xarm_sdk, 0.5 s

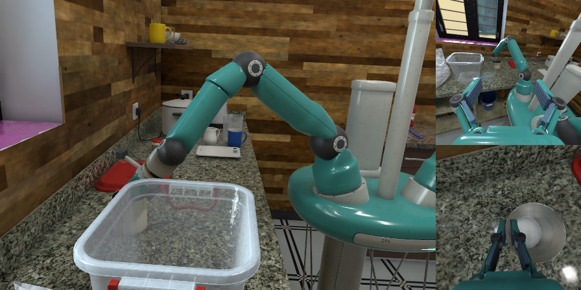R 204 -782 905, -15 -64 -76, -97 23 0, 8. L 346 116 1313, -33 -94 -9, -94 31 12, 96. Camera 1020 -512 1324, -96 -1 -27, -3 100 5
right.set_servo_cartesian([203.9, -781.7, 905.1, -179.9, -41.0, -103.3])
right.set_gripper_position(70)
left.set_servo_cartesian([346.3, 115.7, 1312.5, 129.1, -81.4, -57.9])
left.set_gripper_position(850)

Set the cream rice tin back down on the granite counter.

right.set_servo_cartesian([204.0, -781.8, 905.1, -180.0, -41.0, -103.2])
right.set_gripper_position(373)
left.set_servo_cartesian([346.7, 115.6, 1312.5, 129.2, -81.4, -58.0])
